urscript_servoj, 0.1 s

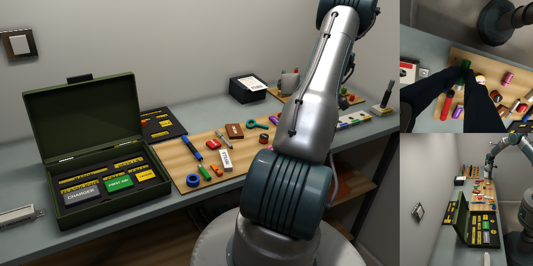R joints 52 52 82 8 57 -59, 423 -462 918, -1 20 -98, -3 98 20, 14. Torso joints 244. Base. Camera -265 309 1572, 73 -37 -57, -44 -90 2
servoj([0.9118, 0.9010, 1.4241, 0.1389, 0.9864, -1.0282])
rq_move(216)
set_torso([0.244])
set_base([0.000, 0.000, 0.0000])

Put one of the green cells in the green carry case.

servoj([0.8396, 0.7946, 1.5545, 0.1317, 0.9685, -1.0671])
rq_move(229)
set_base([0.000, 0.000, -0.0001])
